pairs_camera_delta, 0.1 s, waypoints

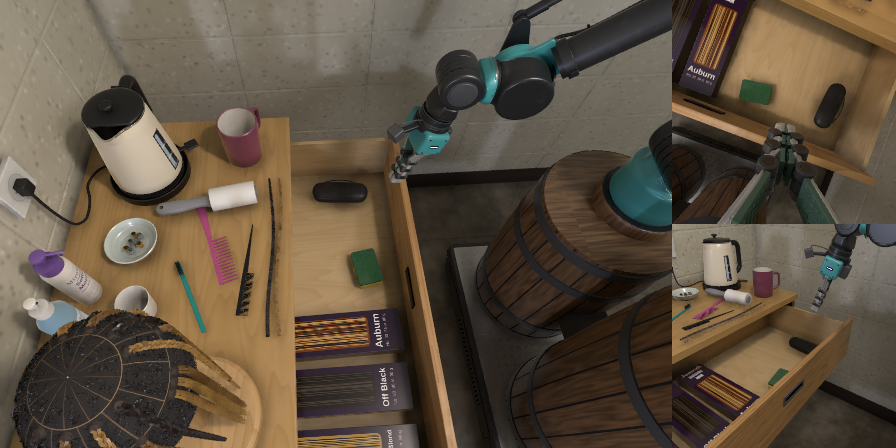R 133 -107 903, -29 52 80, -24 -85 47, 0. Camera 1021, 1 -49 -87

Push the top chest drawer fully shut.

position x=+84 y=+53 z=+76 rotation rx=+0.0 ry=+1.2 rz=-0.7
